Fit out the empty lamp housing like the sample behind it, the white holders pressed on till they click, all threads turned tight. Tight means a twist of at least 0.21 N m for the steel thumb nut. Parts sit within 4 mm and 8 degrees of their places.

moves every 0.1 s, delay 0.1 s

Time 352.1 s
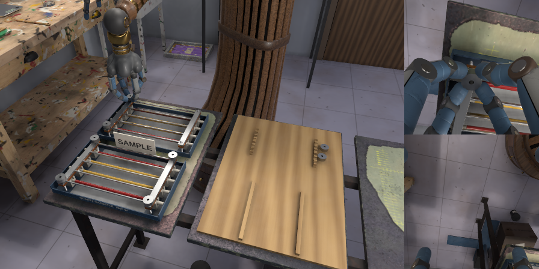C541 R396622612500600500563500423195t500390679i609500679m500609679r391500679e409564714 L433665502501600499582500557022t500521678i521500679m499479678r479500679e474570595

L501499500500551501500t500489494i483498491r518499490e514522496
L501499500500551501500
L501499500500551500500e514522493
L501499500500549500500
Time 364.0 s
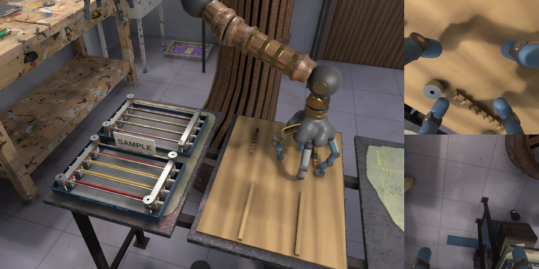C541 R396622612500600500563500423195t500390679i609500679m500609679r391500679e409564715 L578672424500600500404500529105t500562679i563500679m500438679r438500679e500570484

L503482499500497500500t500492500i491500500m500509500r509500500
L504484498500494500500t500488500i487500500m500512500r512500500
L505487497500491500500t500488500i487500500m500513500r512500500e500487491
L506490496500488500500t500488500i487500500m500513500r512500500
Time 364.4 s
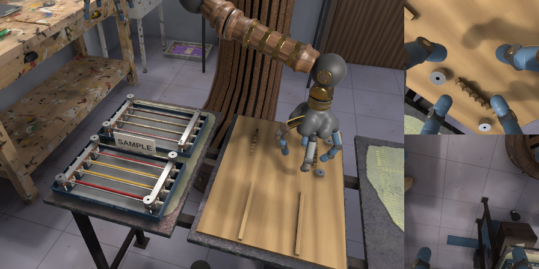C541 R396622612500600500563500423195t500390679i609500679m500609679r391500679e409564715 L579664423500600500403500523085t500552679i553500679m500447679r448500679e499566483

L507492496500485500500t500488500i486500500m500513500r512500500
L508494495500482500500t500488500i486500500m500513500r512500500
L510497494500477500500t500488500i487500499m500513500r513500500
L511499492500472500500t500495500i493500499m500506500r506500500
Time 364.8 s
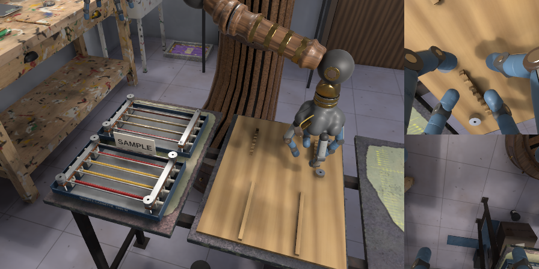C541 R396622612500600500563500423195t500390679i609500679m500609679r391500679e409565715 L582661421500600500400500498054t500537679i537500680m500463679r462500679e500561479

L511499492500470500500t500495499i495500499m500505499r506500499e511487485
L511500492500470500500t500497499i495500498m500506498r505500498e511486485
L512499492499470500500t500491496i487500494m500513494r513500494
L511499493500471500500t500499500i498500499m500502499r502500499
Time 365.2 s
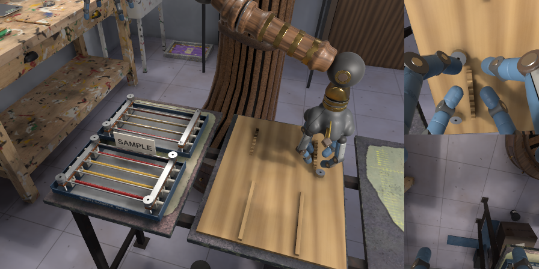C541 R396622612500600500563500423195t500390679i609500679m500609679r391500679e409564715 L586661417500600501411500454039t500530678i529500678m500471678r470500678e505556472

L509499493500475500500t500495498i493500497m500507497r507500497
L508499495500481500500t500503502i506500503m500494503r495500503
L504500498499489500500t500499500i499500500m500501500r501500500
L502500500t500503502i506500503m500494503r495500503
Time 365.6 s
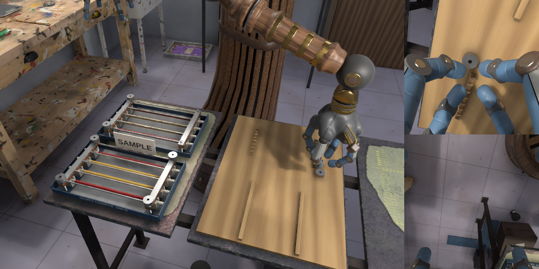C541 R396622612500600500563500423195t500390679i609500679m500609679r391500679e409565715 L590661414500600501432500427033t500527677i525500676m500475677r474500677e510553468

hold
Lt500502501
hold
hold
L501499501
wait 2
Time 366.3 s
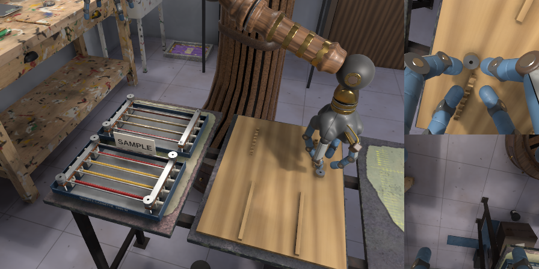C541 R396622612500600500563500423195t500390679i609500679m500609679r391500679e409565715 L590661414500600500433500426039t500530679i529500678m500471679r471500679e510553468

L503499499500495500500
L505499498500490500500e505495495
L505499497500490500500e506494494
L504500497500492500500
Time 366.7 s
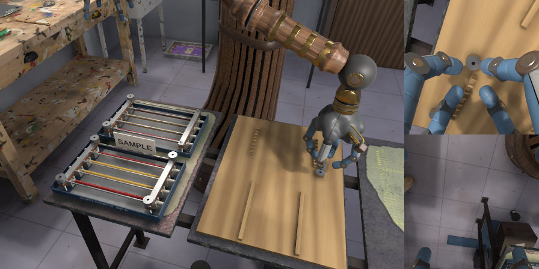C541 R396622612500600500563500423195t500390679i609500679m500609679r391500679e409564715 L591661414500600500440500420039t500530679i529500678m500471679r471500679e511552467

hold
L501499500
hold
hold
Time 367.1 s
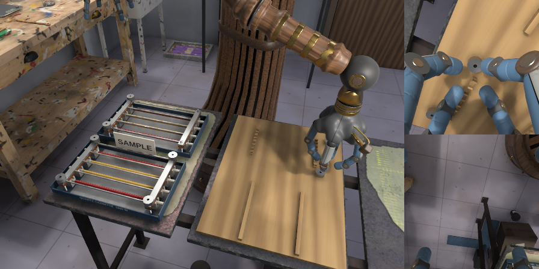C541 R396622612500600500563500423195t500390679i609500679m500609679r391500679e409564715 L592661413500600500444500417039t500530679i529500678m500471679r471500679e512551466

L500500502500498500500
L498500502500496500500
L498502502500495500500
L498504502500494500500
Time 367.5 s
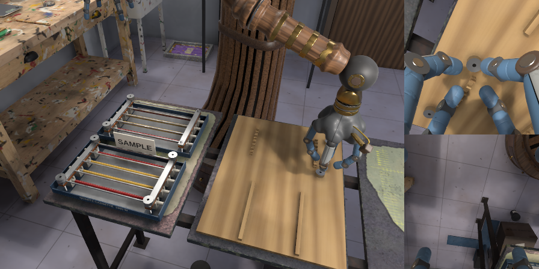C541 R396622612500600500563500423195t500390679i609500679m500609679r391500679e409564715 L591661413500600500447500415039t500530679i529500678m500471679r471500679e512551466

L498508503500495500500
L498512503500496500500
L499517502500497500500
L500519501
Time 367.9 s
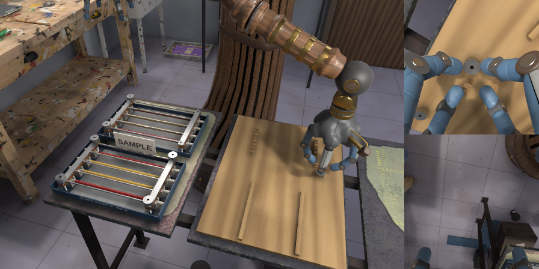C541 R396622612500600500563500423195t500390679i609500679m500609679r391500679e409564715 L590666414500600500454500411039t500530679i529500678m500471679r471500679e512552467

L501518501
L501514501
L500509501e503503499
L500505501t500497500i498500500m500503500r502500500
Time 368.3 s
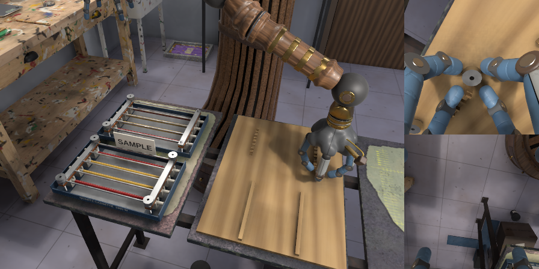C541 R396622612500600500563500423195t500390679i609500679m500609679r391500679e409564715 L590673414500600501454501411039t500530679i529500678m500471679r471500679e514557467

L501503500t500495500i496500500m500505500r504500500
Lm500505500r505500500
Lt500495500i496500500m500505500r505500500
L500500501t500495500i496500500m500505500r505500500
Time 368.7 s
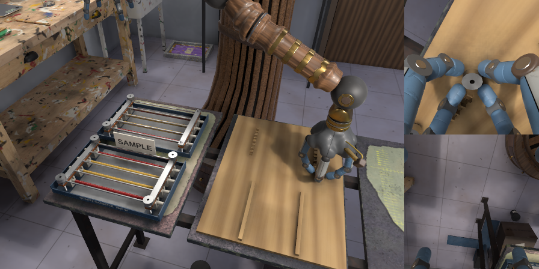C541 R396622612500600500563500423195t500390679i609500679m500609679r391500679e409565715 L590675414500600500454500411030t500525679i526500679m500475679r475500679e514557467

Lt500495500i496500500m500506500r505500500
Lt500495500i495500500m500505500r505500500
L500500500t500501500i495500500m500500499r505500500
Lt500497498i496500498m500505497r504500498
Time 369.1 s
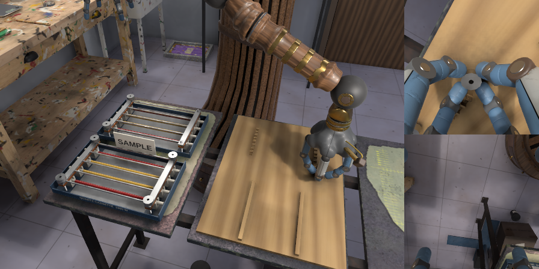C541 R396622612500600500563500423195t500390679i609500679m500609679r391500679e409565715 L590674414500600500454500411023t500521680i522500679m500479680r479500680e514557467

Lt500491495i489500494m500514493r512500493
L501496500t500486493i482500489m500521489r518501489
L501489501t500485492i480500488m499522488r520501488
L500479501
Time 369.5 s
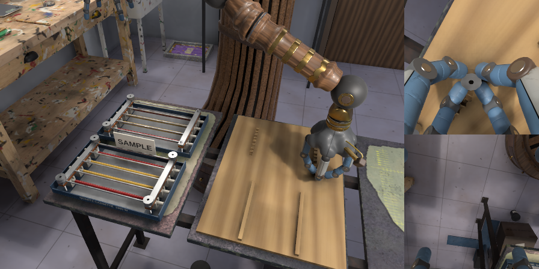C541 R396622612500600500563500423195t500390679i609500679m500609679r391500679e409565715 L590673414500600500454500411020t500520679i521500678m501480679r481500678e514557467

L500471501i481500489
L496467502500499500500e488480499
L490469504500498500500
L481477505500497500500
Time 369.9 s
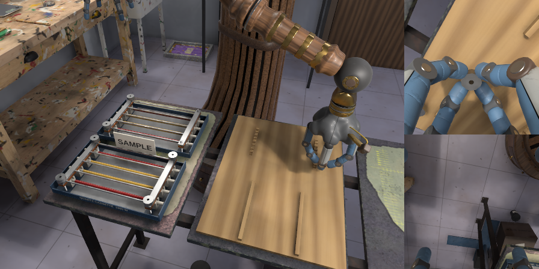C541 R396622612500600500563500423195t500390679i609500679m500609679r391500679e409565715 L589661414500600500455500411020t500520679i520500678m500480679r481500678e510551467

L472486508501497500500
L461493511501497500500
L454497513e466489523
L451499513500498500500
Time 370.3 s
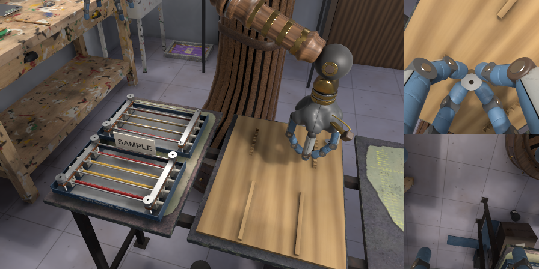C541 R396622612500600500563500423195t500390679i609500679m500609679r391500679e409564715 L575656418500600500459500409020t500520679i520500678m500480679r481500678e499546472

L451499513500497501500
L452500514501495501500
L451500513501493500500e472489527
L451500513500492500500e473487528
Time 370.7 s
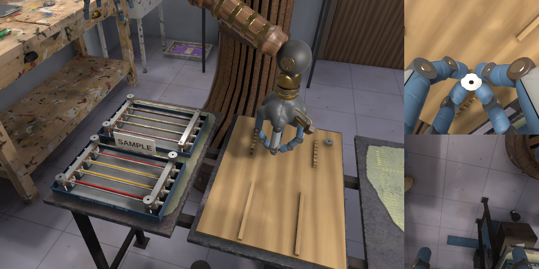C541 R396622612500600500563500423195t500390679i609500679m500609679r391500679e409564715 L553656423500600500465500407020t500520679i520500678m500480679r481500678e484541484

L451500513500492500500e475488528
L452499513500493500500
L452499513501493501500
L452499513501493501500
